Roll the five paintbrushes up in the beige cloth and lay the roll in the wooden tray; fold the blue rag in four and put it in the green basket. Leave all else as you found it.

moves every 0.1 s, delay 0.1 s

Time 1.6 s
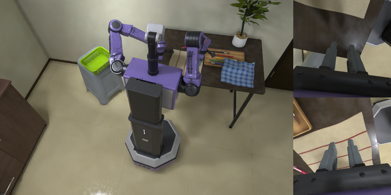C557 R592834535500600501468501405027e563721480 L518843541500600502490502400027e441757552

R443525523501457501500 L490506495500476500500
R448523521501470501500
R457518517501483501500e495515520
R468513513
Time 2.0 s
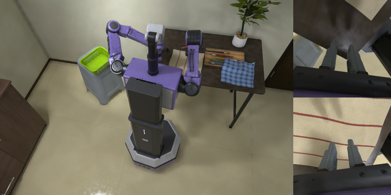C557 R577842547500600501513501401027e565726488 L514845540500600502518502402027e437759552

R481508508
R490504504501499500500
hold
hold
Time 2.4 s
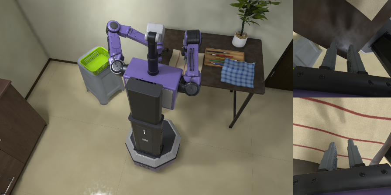C557 R571845551500600502518502402027e564729492 L514845540500600502518502402027e437759552

hold
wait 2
B500500496
B500500489
B500500480
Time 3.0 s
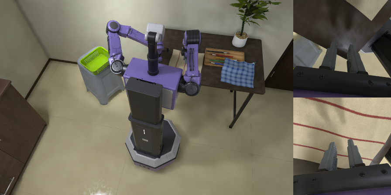C557 R571845551500600502518502402027e564729492 L514845540500600502518502402027e437759552

R502500500 B500500471
B500500464
B500500456
B500500450
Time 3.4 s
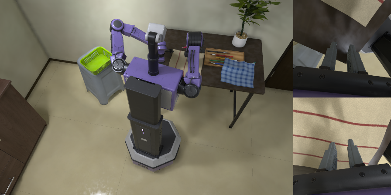C557 R578845545500600502511502401027e567729487 L521845539500600502510502401027e445759556

B500500443
R501500499 B500500437
L501500500 B500500431
B500500426
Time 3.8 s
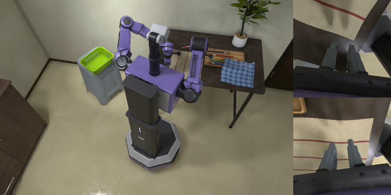C557 R592845532500600502495502400027e572729477 L535845535500600502495502400027e462759564

B500500422
L501499499 B500500418
B500500415
B500500412
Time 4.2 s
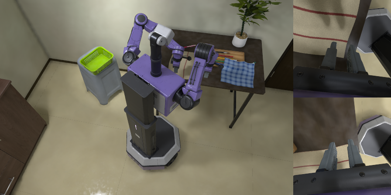C557 R608845511501600502474502404027e577729461 L553845526500600502474502404027e488759570

B500500410
L500500500 B500500409
B500500409
B500500410
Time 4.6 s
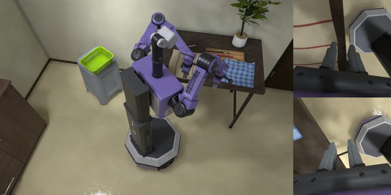C557 R621845483501600502451502413027e577729442 L570845511501600502451502413027e519759569

B500500411
B500500413
B500500415
B500500419
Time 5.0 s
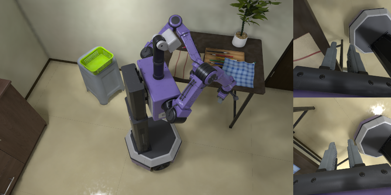C557 R625845452502600502431502428027e573729424 L584845492501600501431502428027e548759561

B500500423
B500500428
B500500434
B500500440
